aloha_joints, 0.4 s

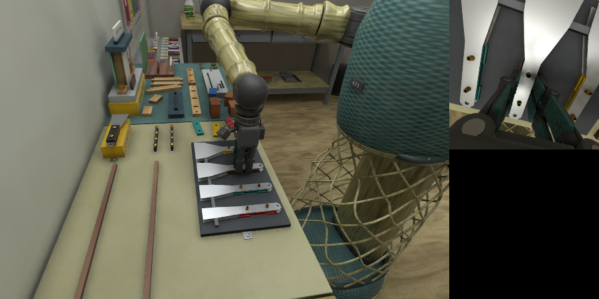R joints 95 24 75 118 87 76 -83, 567 68 37, 0 0 -100, -7 -100 0, 23. Torso joints 660. Base. Camera 778 635 523, -21 -78 -59, -97 23 4
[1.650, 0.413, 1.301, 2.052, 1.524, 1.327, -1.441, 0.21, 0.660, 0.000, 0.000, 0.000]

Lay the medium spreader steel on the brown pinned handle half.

[1.652, 0.410, 1.298, 2.051, 1.522, 1.332, -1.438, 0.34, 0.660, 0.000, 0.000, 0.000]
